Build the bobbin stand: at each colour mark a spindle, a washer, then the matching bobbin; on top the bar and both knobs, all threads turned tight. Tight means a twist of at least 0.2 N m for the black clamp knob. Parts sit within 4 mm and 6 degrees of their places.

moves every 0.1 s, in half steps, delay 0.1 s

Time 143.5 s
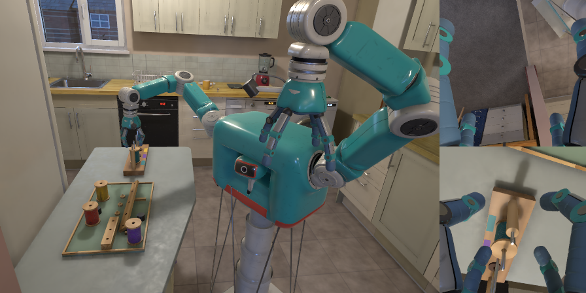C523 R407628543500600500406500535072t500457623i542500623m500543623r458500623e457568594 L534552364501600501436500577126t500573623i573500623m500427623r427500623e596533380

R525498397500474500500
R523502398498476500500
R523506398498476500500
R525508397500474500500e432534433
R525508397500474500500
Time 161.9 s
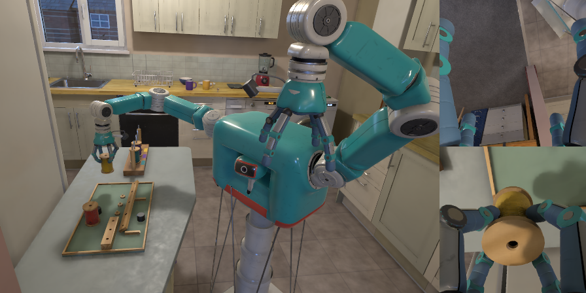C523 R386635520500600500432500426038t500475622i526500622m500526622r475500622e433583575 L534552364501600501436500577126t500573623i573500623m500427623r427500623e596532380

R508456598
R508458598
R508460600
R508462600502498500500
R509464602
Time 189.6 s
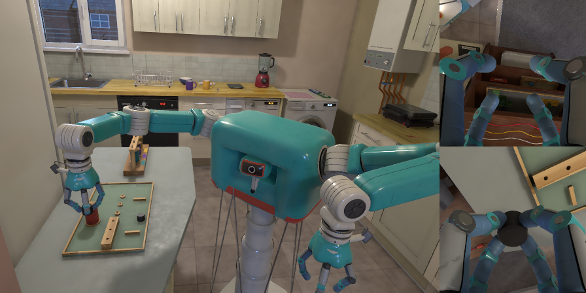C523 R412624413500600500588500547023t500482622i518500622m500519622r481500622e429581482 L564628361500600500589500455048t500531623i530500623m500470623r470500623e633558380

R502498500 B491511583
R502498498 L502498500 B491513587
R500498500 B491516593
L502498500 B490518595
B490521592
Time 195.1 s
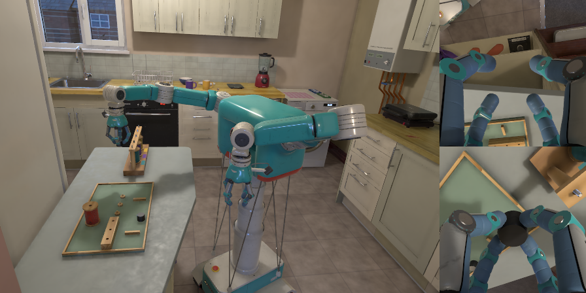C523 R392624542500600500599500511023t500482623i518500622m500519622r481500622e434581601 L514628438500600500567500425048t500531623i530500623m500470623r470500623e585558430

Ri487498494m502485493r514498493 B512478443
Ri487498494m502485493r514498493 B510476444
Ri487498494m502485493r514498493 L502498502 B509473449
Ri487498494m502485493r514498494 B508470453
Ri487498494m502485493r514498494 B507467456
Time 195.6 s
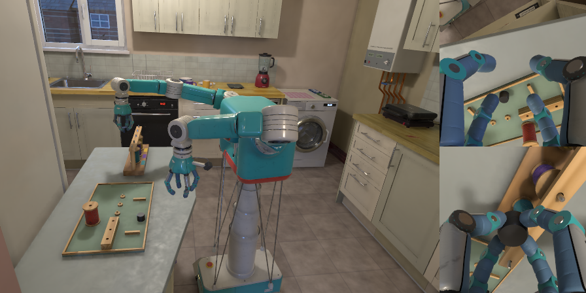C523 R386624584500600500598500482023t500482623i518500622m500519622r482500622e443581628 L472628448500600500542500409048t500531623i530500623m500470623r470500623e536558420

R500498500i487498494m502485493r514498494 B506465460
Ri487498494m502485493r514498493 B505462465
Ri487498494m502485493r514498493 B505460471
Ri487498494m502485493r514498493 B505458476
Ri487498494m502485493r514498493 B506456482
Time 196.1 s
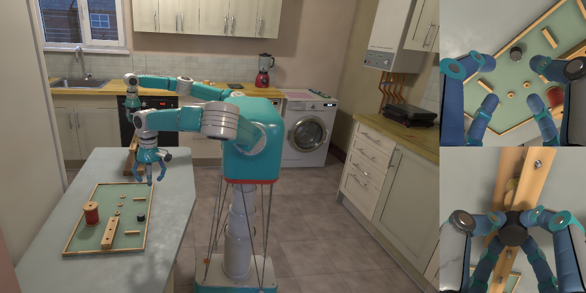C523 R390624616500600500592500460023t500482623i518500622m500519622r481500622e456581646 L443628465500600500520500402048t500531623i530500623m500470623r470500623e499558422

Ri487498494m502485493r514498493 B506455484
Ri487498494m502485493r514498493 L504496500 B506453491
R502496496i487498494m502485493r514498493 B506453492
Ri487498494m502485493r514498493 B506453490
Ri487498494m502485493r514498493
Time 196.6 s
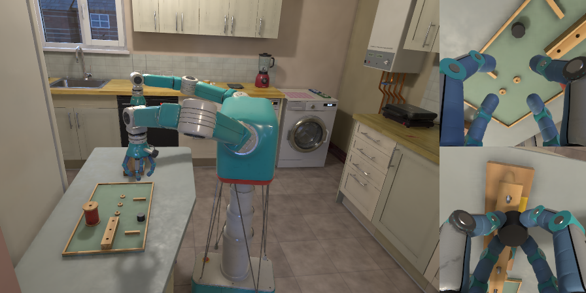C523 R393624627500600500588500452023t500482623i518500622m500519622r482500622e461581651 L434628472500600500512500401048t500531623i530500623m500470623r470500623e487558425

Ri487498494m502485493r514498493
Ri487498494m502485493r514498493
Ri487498494m502485493r514498493
Ri487498494m502485493r514498493
Ri487498494m502485493r514498493
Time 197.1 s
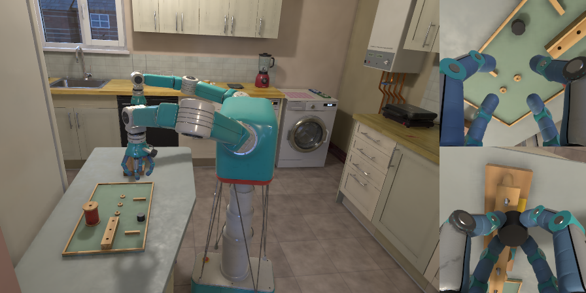C523 R393624628500600500588500452023t500482623i518500622m500519622r482500622e461581651 L433628472500600500511500401048t500531623i530500623m500470623r470500623e486558425

Ri487498494m502485493r514498493
Ri487498494m502485493r513498493
Ri487498494m502485494r513498494
Ri487498494m502485494r513498494
Ri487498494m502485493r514498494 L502498500 B500500500
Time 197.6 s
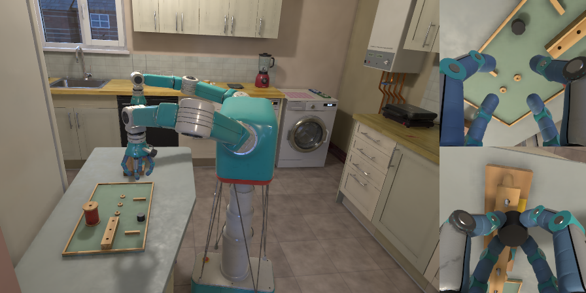C523 R393624628500600500588500452023t500482623i518500622m500519622r481500622e461581651 L433628472500600500511500401048t500531623i530500623m500470623r470500623e486558425

R502498500500496500500i487498494m502485493r514498494 L502506498
R505496508500492500500t500512494i486498493m502484492r515498493 L506516499
R495502490500480500500t500511495i487498494m502485493r514498494 L505528492500498500500
R489506491500474500500i487498494m502485493r514498494 L501536486
R498504498500470502500i487498494m502485493r514498494 L503540492
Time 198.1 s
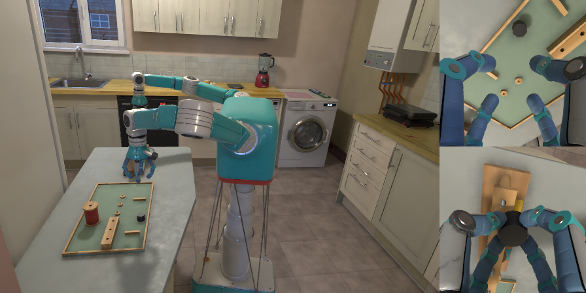C523 R393625628500600500591500459023t500482623i518500622m500519623r481500622e462582650 L434632472500600500512500401048t500531623i530500623m500470623r470500623e486559424

R504504506500468502500i487498494m502485492r514498493 L504546498
R501506508500468500500i487498494m502485492r514498493 L498556496
R496508504500466500500i487498494m502485492r514498493 L496562494
R498506502500466500500i487498494m502485493r514498493 L499560492500498500500
R500504502500468500500i487498494m502485493r514498493 L503556492
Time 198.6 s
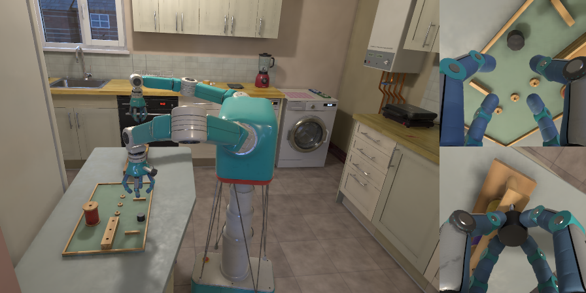C523 R391627628500600500599500489023t500482623i518500622m500519622r481500622e460584650 L433647470500600500512500401048t500531623i530500623m500470623r470500623e482563425

R500504500500468500500i487498494m502485493r513498493 L501556492
R500506500500470500500i487498494m502485493r513498493 L499554494
R500506502500478500500i487498494m502485493r513498494 L500546496
R500506502500486502500i487498494m502485493r513498494 L502538500
R500510500500492502500i487498494m502485493r513498494 L502530500
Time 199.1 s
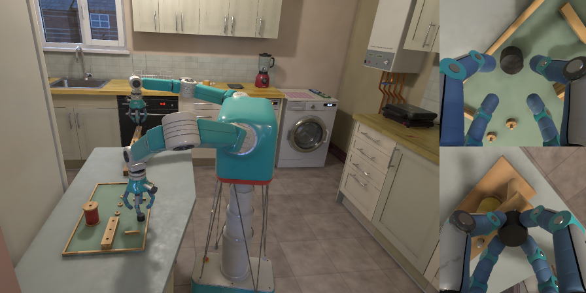C523 R391629628500600500599500517023t500482623i518500622m500519622r481500622e460585649 L433662468501600500513500401048t500531623i530500623m500470623r470500623e476568426

R502514500i487498494m502485493r513498494 L502526500
R502518500i487498494m502485493r513498494 L500520500
R502518500t500512494i486498494m502484493r515498494 L502516500
Rt500511494i487498494m502485493r513498494 L502508500
R502502498t500512494i486498493m502484492r514498493
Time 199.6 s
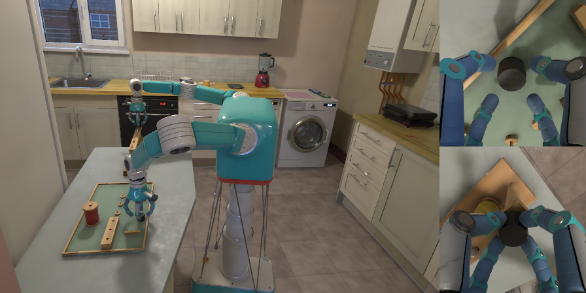C523 R391634629500600500598500520023t500483623i518500622m500519622r482500622e460588650 L433670468500600500513500401048t500531623i530500623m500470623r470500623e473571427

Rt500513493i484498492m502482491r517498492
Rt500515492i482498491m503480489r519498490 L500498500
Ri481498491m503479489r520498490 Lt500497500i496500500m500504500r504500500
Ri481498490m503479489r519498490 L502498498t500489500i488500500m500512500r512500500
Ri481498490m503479489r519498490 L506500498t500489500i488500500m500512500r512500500
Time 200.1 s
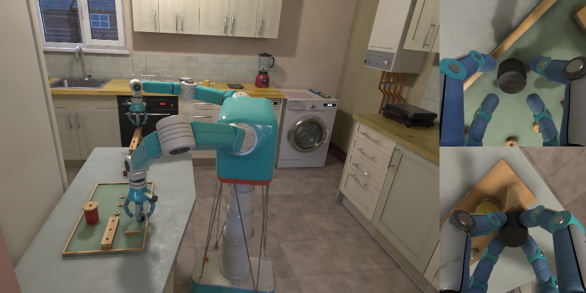C523 R391634629499600500598501520023t500483622i518500622m500519622r482500622e460588650 L433670468500600500513500401046t500530623i530500623m500470623r470500623e473571427

Ri481498490m503479489r519498490 Lt500493500i494500499m500506499r506500499
Ri481498490m503479489r519498490 L502500500t500495498i492500497m500508497r508500497
Ri481498490m503479489r519498490 Lt500490496i484500493m500516493r516500493
Ri481498490m503479489r519498490 Lt500485492i477500488m500523488r523500488
Ri481498490m503479489r519498490
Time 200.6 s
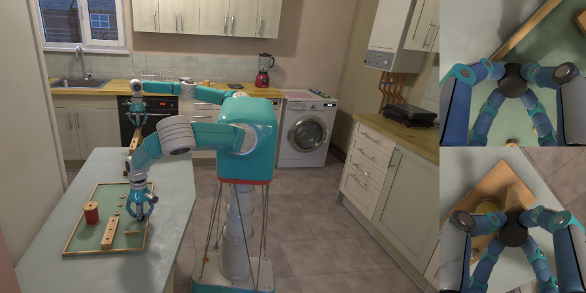C523 R391634629499600500598501520023t500483622i518500622m500519622r482500622e460588650 L434670468500600500513500401025t500519622i519500623m500481622r481500622e473571427

Ri481498490m503479489r519498490 L502496500r521500489
Ri481498490m503479489r519498490 L502482500
Ri481498490m503479489r519498490 L500466502
Ri481498490m503479489r519498490 L497448512500498502500
Ri481498490m503479489r519498490 L492436527
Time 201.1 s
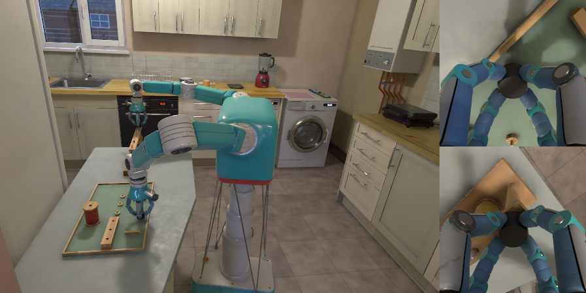C523 R391634629499600500598501520023t500483622i518500622m500519622r482500622e460588650 L434667468500600500513500401023t500518622i518500622m500482622r482500622e475570426

Ri481498490m503479489r519498490 L484430550500498500500
Ri481498490m503479489r519498490 L478432572500496498500
R502502498i481498490m503479489r519498490 L473440583500496500500
Ri481498490m503479489r519498490 L471446589
Ri481498490m503479489r519498490 L470452591500496500500
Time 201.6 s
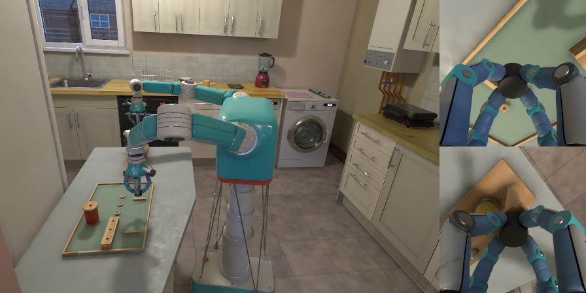C523 R391634629499600500598501520023t500483622i518500622m500519622r482500622e460588650 L428650483500600500516500401023t500518622i518500622m500482622r482500622e470563433

R502502498i481498490m503479489r519498490 L470456593e456476574
Ri481498490m503479489r519498490 L470458593502496500500e460478578
Ri481498490m503479489r519498490 L470460595
Ri481498490m503479489r519498490 L470464595500498502500
Ri481498490m503479489r519498490 L470466595500498502500
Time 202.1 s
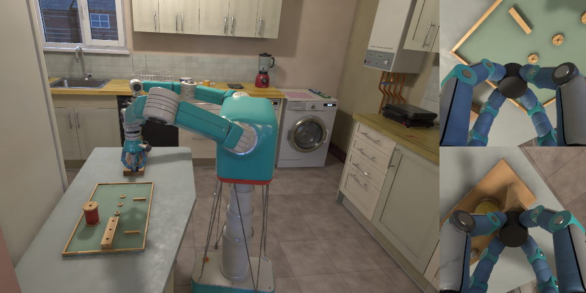C523 R391634629499600500598501520023t500483622i518500622m500519622r482500622e460588650 L419639508500600500519500402023t500518622i518500622m500482622r482500622e458558453

Ri481498490m503479488r519498490 L468466595500496500500
Ri481498490m503479488r519498490 L468468595500496500500
Ri481498490m503479489r519498490 L468470597
Ri481498490m503479489r519498490 L470472595502496502500
Ri481498490m503479489r519498490 L470474591
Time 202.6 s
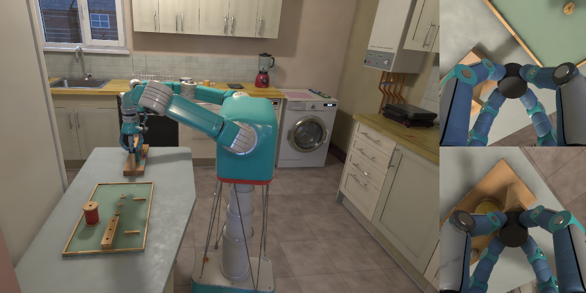C523 R391634629499600500598501520023t500483622i518500622m500519622r482500622e460588650 L409630535500600499521500402023t500518622i518500622m500482622r482500622e450559478

Ri481498490m503479489r519498490 L471476585500498500500
Ri481498490m503479489r519498490 L478480568500498500500
Ri481498490m503479489r519498490 L484486548
Ri481498490m503479489r519498490 L492492525
Ri481498490m503479489r519498490
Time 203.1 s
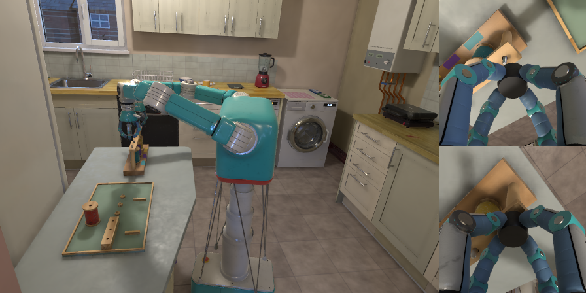C523 R391634629499600500598501520023t500483622i518500622m500519622r482500622e460588650 L401625555500600500524500403023t500518622i518500622m500482622r482500622e448564500

Ri481498490m503479489r519498490 L500496500
Ri481498490m503479489r519498490
Ri481498490m503479489r519498490 L502498500500498500500
Rt501516491i481498490m503479489r519498490 L502504500500494500500
Ri481498490m503479489r519498490 L504510502500490500500
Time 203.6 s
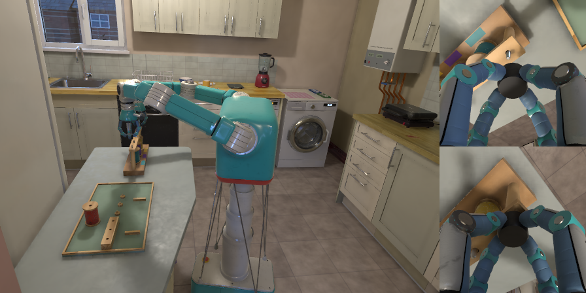C523 R391634629499600500598501520022t500483622i518500622m500519622r482500622e460588650 L401625556499600500524500403023t500518622i518500622m500482622r482500622e449565502

Rt501515492i481498490m503479489r519498491 L506516501500484500500
Rt501515492i481498490m503479489r519498490 L506520503500480500500
Rt501515492i481498490m503479489r519498490 L504520502500482500500
Rt501515492i481498490m503479489r519498490 L504518502500488500500
Rt501515492i481498490m503479489r519498490 L502516500
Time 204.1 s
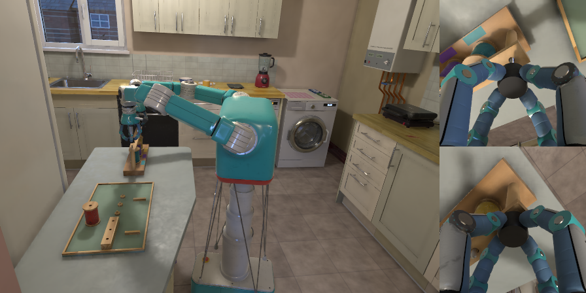C523 R391634629499600500598501520022t500483622i518500622m500519622r482500622e460588650 L401630557500600500538500408023t500518622i518500622m500482622r482500622e448566502

Rt501515492i481498490m503479489r519498490 L502516500
Rt501515492i481498490m503479489r519498490 L502516500
Rt501515492i481498490m503479489r519498491 L502516500
Rt501515492i481498490m503479489r519498491 L500514500
Rt501515492i481498490m504479489r519498491
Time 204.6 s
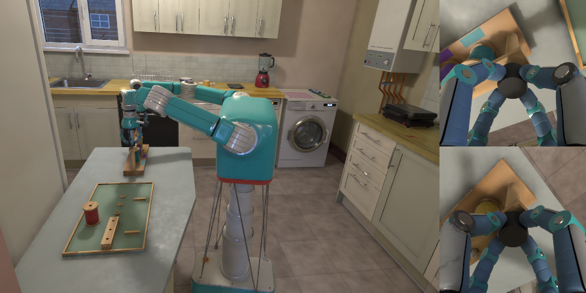C523 R391634629499600500598501520022t500483622i518500622m500519622r482500622e460588650 L402635557500600500540500408023t500518622i518500622m500482622r482500622e447568502

Rt501515492i481498490m504479489r519498490
Rt501515492i481498490m504479489r519498490
Rt501515492i481498490m504479489r519498490
Rt501515492i481498490m504479489r519498490
R502502500500504498500t501515492i481498490m504479489r519498490 L498500500500504502500
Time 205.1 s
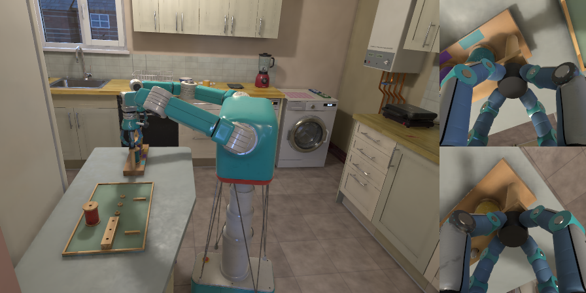C523 R391634629499600500598501520022t500483622i518500622m500519622r482500622e460588650 L402636557500600500540500408023t500518622i518500622m500482622r482500622e447568502

R502502500500542498500t501515492i481498490m504479489r519498490 L498502500500542502500
R502502500500586498500t501515492i481498490m504479489r519498490e500496500 L498500500500586500500e498506498
R502502500500606500500t501515492i481498490m504479489r519498490 L498500500498606500500
R502502498500610500500t501515492i481498490m504479489r519498490 L498500500498610500500
R502502498500612498500t501515492i481498490m504479489r519498490 L498500500498610500500
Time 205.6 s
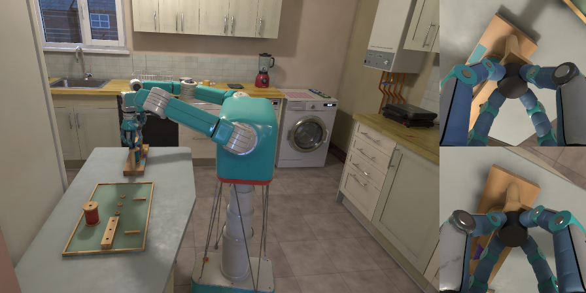C523 R391634629499600500595501469022t500483622i518500622m500519622r482500622e460587650 L402636557499600500489500401023t500518622i518500622m500482622r482500622e447569501

R502502498500612498500i481498490m504479489r519498490e498496496 L498500500498612500500
R502502498500612500500i481498490m504480489r518498490 L498500500498612500500
R502502498500612500500i481498490m504480489r518498490 L498500500500610500500
R502502498498612498500i481498490m504480489r518498490 L498500500500612500500
R502502498498612498500i481498490m504479489r519498490e498496498 L498500500498612500500
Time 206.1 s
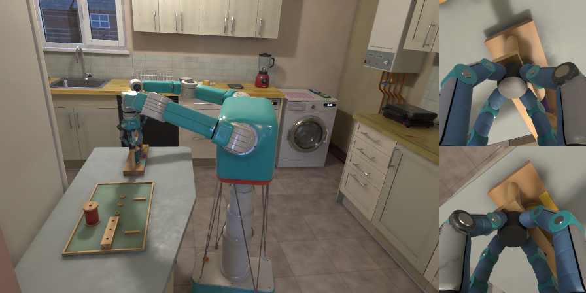C523 R391634629499600500520501402022t500483622i518500622m500519622r482500622e460587650 L402636557500600500409499459023t500518622i518500622m500482622r482500622e445573499

R500502498500612498500i481498490m504480489r519498490 L498500500498612500500
R500502498500612500500i481498490m504480489r519498490 L498500500498612500500
R500502498500612500500i481498490m504480489r518498490 L498500500498610500500
R500502498500612500500i481498490m504480489r518498490 L498500500498612500500
R500502498500612498500i481498490m504480489r518498490e500498496 L498500500500612500500
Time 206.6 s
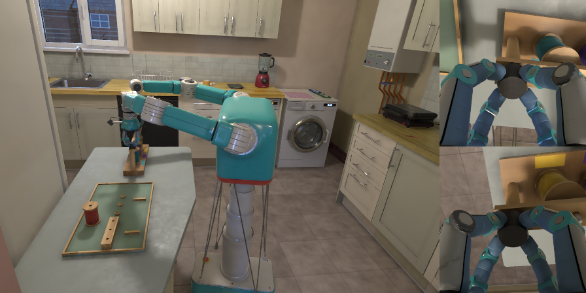C523 R391634629500600500426500433022t500483622i518500622m500519622r482500622e460586650 L402636557500600499419500558023t500518622i518500622m500482622r482500622e444576498

R500502498498610498500i481498490m504480489r519498490 L498500500500612500500
R500500498500612500500t501515492i481498490m504480489r518498491 L498500500498612500500
R500500500500612500500i481498490m504480489r519498490e502496502 L498500500498610500500
R500502500500612500500t501516491i481498490m504479489r519498490 L498500500498612500500
R500502500500612500500t501516491i481498490m504479489r518498491 L498500500498612500500
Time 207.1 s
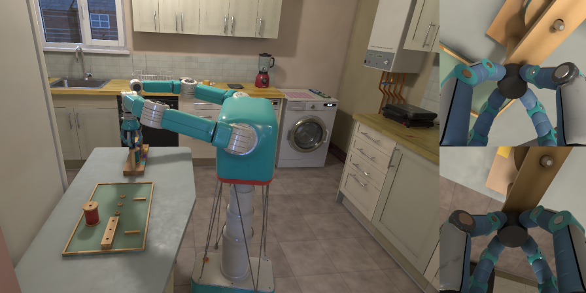C523 R391634628500600500405500531022t500483622i518500622m500519622r482500622e460585650 L402636557500600500510500600023t500518622i518500622m500482622r482500622e444579498

R500500500500612500500t501515492i481498490m504479489r519498491 L498500500498612500500
R500500500500612500500t501515492i481498490m504479489r519498491e502492500 L498500500498612500500
R502502500500612498500t501516491i481498490m504479489r519498490 L498500500498612500500i480501489m501520489r520501489
R502500500500610498500i481498490m504479489r519498490 L498500500498612500500
R502500500500612500500t501516491i481498490m504479489r518498490 L498500500500612498500
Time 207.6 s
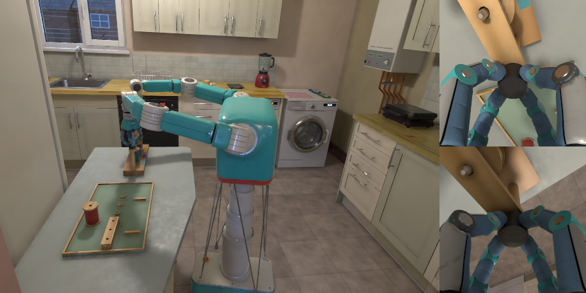C523 R391634628500600500479500598022t500483622i518500622m500519622r482500622e460584650 L402636557499600500591501541023t500518622i518500622m500482622r482500622e443581497

R502500500500612500500t501515492i481498490m504479489r518498491 L498500500500612498500i480501489m501520489r521501489
R502500500500612500500t501515492i481498490m504479489r518498491e500494500 L498500500498612500500i480501489m501520489r520501489
R502500500500604498500t501515492i481498490m504479489r518498491 L498500500498606502500i480501489m501520490r520501489
R502500500500568500500t501515492i481498490m504479489r518498491 L500500498500570500500i479501489m501520490r520501489
R502500500500526500500t501515492i481498490m504479489r518498491 Li479501489m501520490r520501489
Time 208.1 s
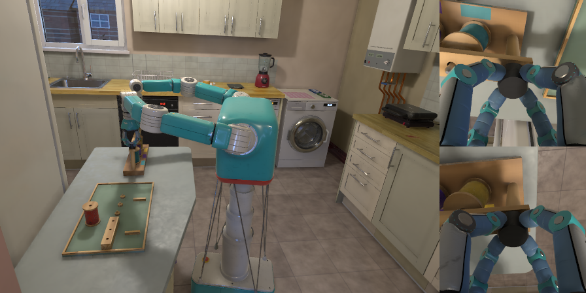C523 R391634629500600500573500568022t500483622i518500622m500519622r482500622e460583649 L402636557500600500582500443023t500518622i518500622m500482622r482500622e443583497

Rt501515492i481498490m504479489r518498491 Li479501489m501520489r520501489
Rt501515492i481498490m504479489r518498491 Li479501489m501520489r520501489
Rt501513494i484498493m502483492r515498493 Lt500489495i483501492m501516492r517501492
Rt500505498i494499498m501493498r506499498 Lt500496498i493500497m500507497r507500497
R502498500t500499500i501500500m500501500r499500500 L498498500t500501500i501500500m500499500r499500500
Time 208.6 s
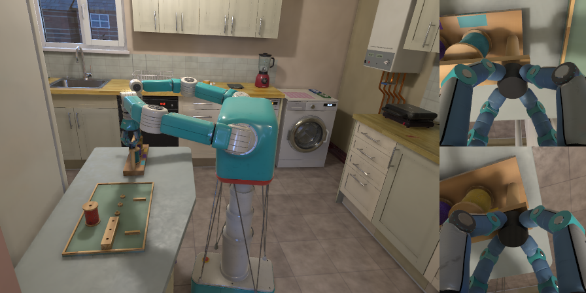C523 R391634629500600500581500559023t500483622i518500622m500519622r482500622e460583650 L402636557500600500575500434023t500518622i518500622m500482622r482500622e443583497

R502498500t500498500i502500500m500502500r498500500 Lt500502500i502500500m500498500r498500500
R502496500500494500500t500497500i503500500m500503500r497500500 L500496500500496502500t500503500i503500500m500497500r497500500
R502496500500458500500t500497500i503500500m500504500r496500500 L500496500500460502500t500503500i503500500m500496500r496500500
R502496500500416500500t500494500i506500500m500506500r494500500 L500496500500418500500t500505500i506500500m500494500r494500500
R502496500500396500500e500500498 L502496500500398500500t500505500
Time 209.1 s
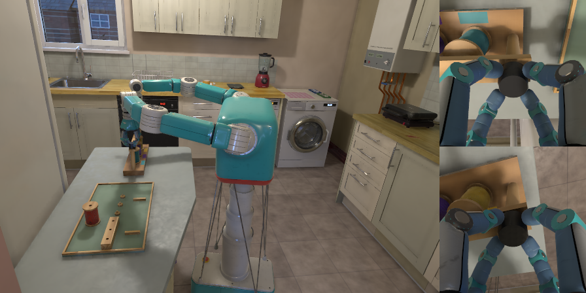C523 R391634629500600500572500569030t500479623i521500622m500522623r478500622e460583650 L402636557499600500583500444031t500523622i522500623m500479622r479500623e443583497

R502496500500392500500t500496500 L502496500502394502500t500503501m500496501
R502496500500390502500i502500501r498500501 L502496500502392502500r498500501
R502498500500390502500 L502496500502392500500
R502496500500390500500t500499500 L502496500502392500500m500499500
R502498500500390500500e500498498 L502498500500392502500
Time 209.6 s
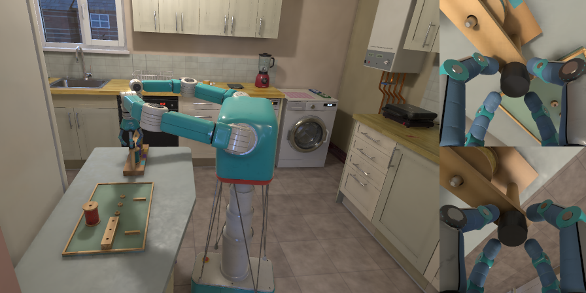C523 R391634629500600500479500598040t500473623i527500623m500527623r473500623e460584650 L401636557500600500592500539040t500527623i527500623m500473623r473500623e443581498

R502498500500392500500 L502498498500394502500
R502496500500390500500 L504496500502392500500e502488502
R502496500500390500500 L502496500502392500500
R502496500500390500500 L502496500502392502500
R502498500500390500500 L502498500502392502500
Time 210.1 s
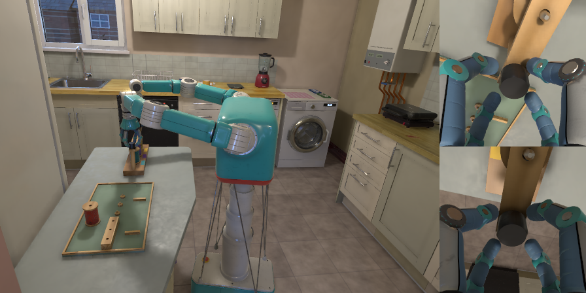C523 R391634629500600500405500532041t500473623i527500623m500527623r473500623e460585650 L401636557500600500515500599041t500527623i527500623m500473623r473500623e444579498

R502498500500390500500 L502496500502394500500
R502496500500390500500e502498500 L502496500500392500500
R502496500498392500500 L504498502500392500500
R502496500498390502500 L502498502502392502500
R502498500500390502500 L502498500502394502500
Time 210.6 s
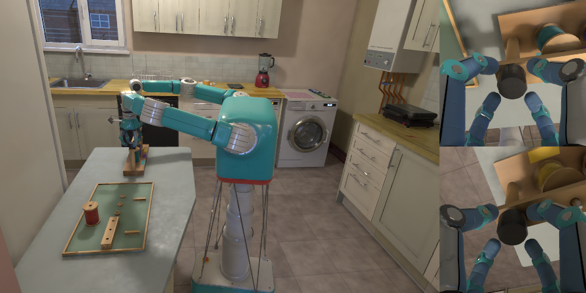C523 R391634629500600500425500434041t500473623i527500623m500527623r473500623e460586650 L402636557500600500423500564041t500527623i527500623m500473623r473500623e444577499

R502496500502390500500 L502496498502394500500
R502498498500390500500e500498496 L502496500502392500500
R502498500500392500500 L502496500500392500500
R502496502500392502500 L502498500500394500500e507484507
R502496500500390502500 L502496500502392502500
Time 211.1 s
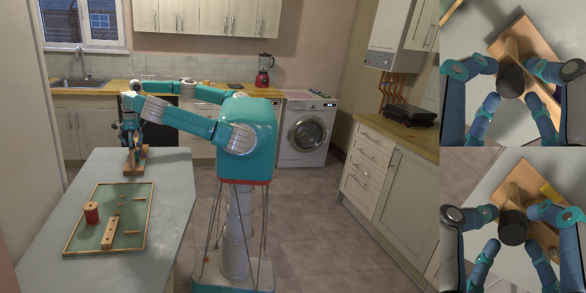C523 R391634629500600500518500402041t500473623i527500623m500527623r473500623e460586650 L402636557500600500405500469041t500527623i527500623m500473623r473500623e445575499

R502496500500390500500 L504496500502392502500
R502498498500390500500 L502498500502392500500
R502498500500390500500 L500496500500394500500
R502498502500390500500 L502496500500394500500
R502496500500396502500e498496500 L504496500502398500500
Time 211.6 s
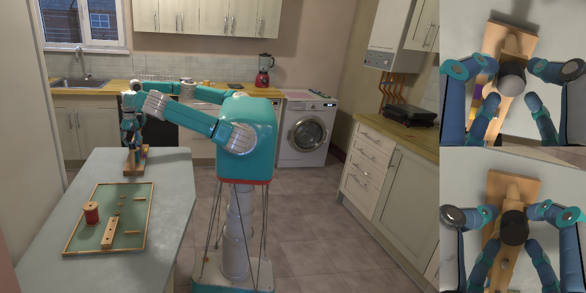C523 R391634629500600500594500466041t500473623i527500623m500527623r473500623e460587650 L401636557499600500476499403041t500527623i527500623m500473623r473500623e446570501

R502496498500432502500 L502498500502432500500
L502498500
R502498502500496500500
hold
R502496500
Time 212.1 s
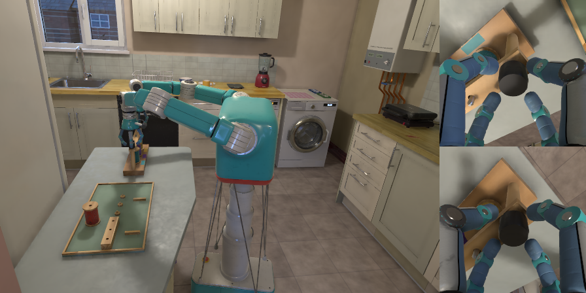C523 R391634629500600500599500516041t500473623i527500623m500527623r473500623e460587650 L402636557500600500526500404041t500527623i527500623m500473623r473500623e447569502

Rt500503501i496500500m500498501r504500500 Lt500497500i498500501m500503500r504500500
Rt500511501i494500500m500490501r511500500 Lt500490500i490500501m500510500r506500500
R502498500t500510500m500490500r505500500 Lt500495500i490500500m500508500r506500500
Ri494500500m500494500r506500500 Lt500495500i494500500r506500500
Rt500502499m500498499r502500499 L502498500t500498499i497500499r502500499
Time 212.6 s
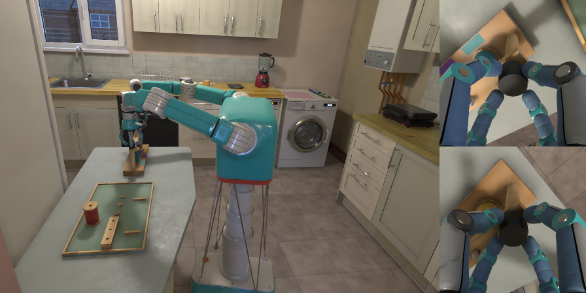C523 R391634629500600500599500516027t500481624i522500623m500521624r479500624e460587650 L402636557500600500526500403029t500521624i521500624m500479623r478500624e447569502

Rt500507497i492500496m500490496r510500496 Lt500492497i490500495m500508496r509500496
Rt500513493i484500491m500481490r517500491 Lt500487494i482500491m500516492r516500492
Rt500517491i479500488m500476487r523500488 Lr514500493
Rr522500488 Lt500488494i482500491r514500493
Ri481500490 Lt500486493i480500490m500516491r516500492
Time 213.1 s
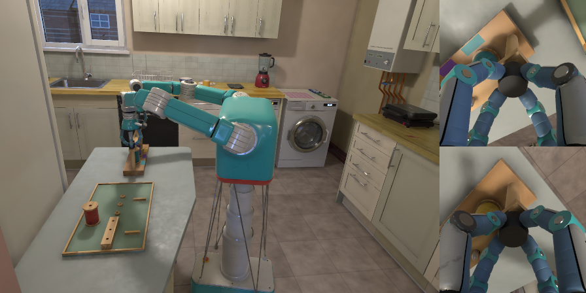C523 R391634629500600500599500516023t500483623i518500622m500519623r482500623e460587650 L402636557500600500526500403023t500519623i519500623m500483622r482500622e447569502

R502496500 Lt500485492i478500488m500519490r518500490
R502498500 L500498500t500484492i477500488m500520489r519500490
R502500500500506500500 L500500500500504502500
R502500500500542500500 L502500500500540502500
R502500500500584500500 L502500500498582500500
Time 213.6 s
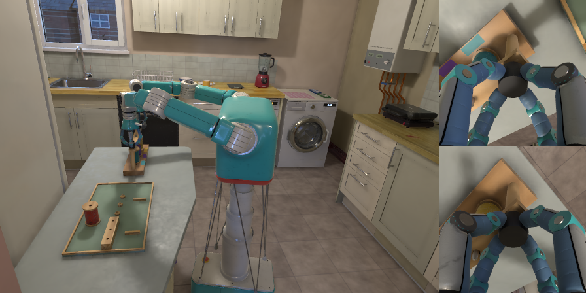C523 R391634629500600500599500515023t500483623i518500622m500519623r482500622e460587650 L402636557500600500525500403023t500519623i519500623m500483622r483500622e447569501

R502500500500604500500 L500500500498602498500
R502500500500610500500e500498500 L500500500498608500500
R502500500500610498500 L500500500498610500500
R502500500498610498500 L500500498498608500500
R502500498500610500500e500496500 L500500498500608500500
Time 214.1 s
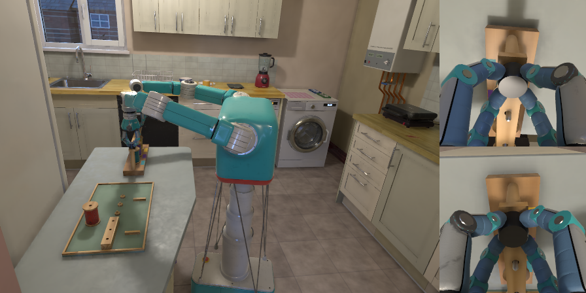C523 R391634629500600500571500430023t500483623i518500622m500519623r482500622e460587650 L402636557500600499438499421023t500519623i519500623m500483622r483500622e446572500

R502500498500610500500 L500500498500608500500
R502500498500610500500 L498500498498608500500
R502500498500610498500 L498500500498608500500
R500500498500610498500 L500500500498608500500
R500500498500608500500e500492498 L500500500498608500500
